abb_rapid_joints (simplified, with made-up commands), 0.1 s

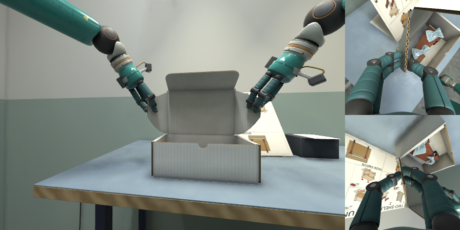R joints 113 76 -68 95 106 -63 -93, 623 -156 180, 36 48 -80, -75 66 5, 0, tips 0 -8 145, 12 6 146, -12 7 146. L joints 149 74 -120 95 -50 42 -106, 622 156 177, 36 -47 -80, -76 -65 4, 0, tips 0 7 145, 12 -7 146, -12 -8 146. Torso joints 374. Base. Camera 182 15 150, 99 17 1, 17 -99 0
T_ROB_R: MoveAbsJ [113.0,75.8,-67.6,94.5,105.8,-62.5,-92.7], v10, fine, tool0;
T_ROB_R: g_MoveTo 0.0;
T_ROB_R: Set_thumb [0.0,-8.3,144.7];
T_ROB_R: Set_index [11.5,5.6,145.8];
T_ROB_R: Set_middle [-11.5,7.0,146.0];
T_ROB_L: MoveAbsJ [148.7,74.5,-119.6,95.1,-49.7,42.2,-105.9], v10, fine, tool0;
T_ROB_L: g_MoveTo 0.0;
T_ROB_L: Set_thumb [0.0,7.5,145.3];
T_ROB_L: Set_index [11.5,-7.2,146.2];
T_ROB_L: Set_middle [-11.5,-7.6,146.0];
Set_torso [374.1];
Set_base [0.0,0.0,0.0];

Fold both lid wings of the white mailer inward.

T_ROB_R: MoveAbsJ [113.1,77.1,-68.7,99.2,102.1,-58.9,-80.8], v200, fine, tool0;
T_ROB_R: Set_thumb [0.0,5.4,137.8];
T_ROB_R: Set_index [11.5,-4.9,140.8];
T_ROB_R: Set_middle [-11.5,-5.1,140.5];
T_ROB_L: MoveAbsJ [149.4,75.6,-119.4,100.1,-57.1,38.1,-91.1], v200, fine, tool0;
T_ROB_L: Set_thumb [0.0,-7.2,137.3];
T_ROB_L: Set_index [11.5,4.1,141.1];
T_ROB_L: Set_middle [-11.5,4.5,140.9];
Set_base [0.2,-0.1,0.0];
